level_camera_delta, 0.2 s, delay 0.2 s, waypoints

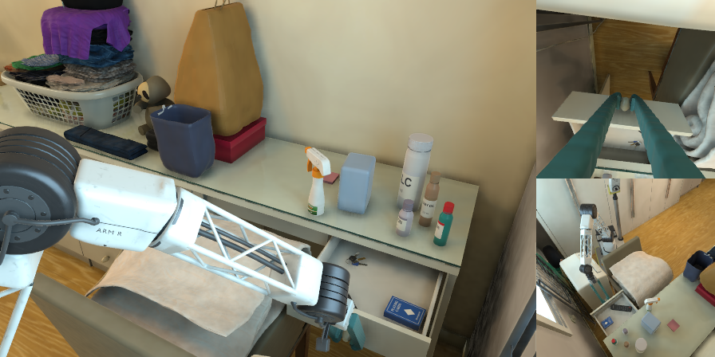R 205 917 733, 26 86 45, -87 1 49, 27. Camera 957, 0 51 86, 100 0 0

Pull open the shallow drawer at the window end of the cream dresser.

R486499479498500502540
